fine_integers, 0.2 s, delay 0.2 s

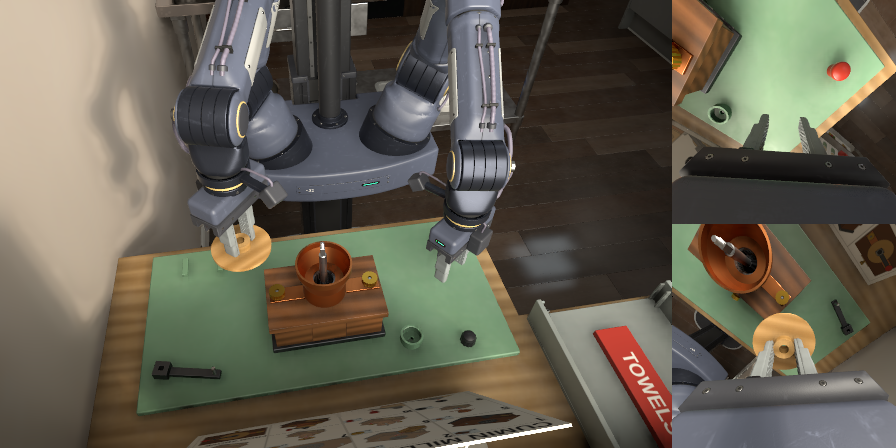R 471 -216 191, 0 0 -100, 76 -65 0, 28. L 500 125 91, -1 0 -100, -58 82 1, 43. Base. Camera 977 -151 758, -67 11 -74, 17 99 0
47062,-21645,19074,-28506,-13196,-3,2809,49966,12514,9057,9531,-29880,-65,4252,0,0,0

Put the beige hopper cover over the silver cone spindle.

49414,-14586,24956,-28486,-13186,27,0,57869,13122,7308,14338,-27886,-26,4250,3,11,1
